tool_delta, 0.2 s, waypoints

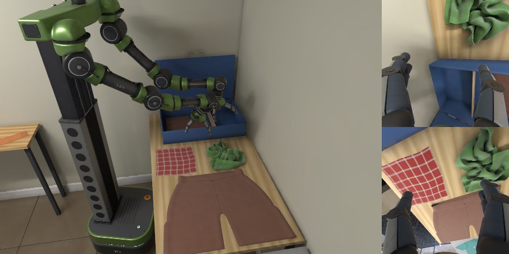R 33 978 1298, 0 100 0, 99 0 -10, 126, tips 0 -75 146, 12 74 147, -12 74 147. L 211 950 1425, 48 88 -5, -87 48 9, 126, tips 0 75 145, 12 -74 147, -12 -74 147. Base. Camera 1963, -1 59 81, 100 1 0

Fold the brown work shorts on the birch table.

R480502520500500500500 L503507496500500500500
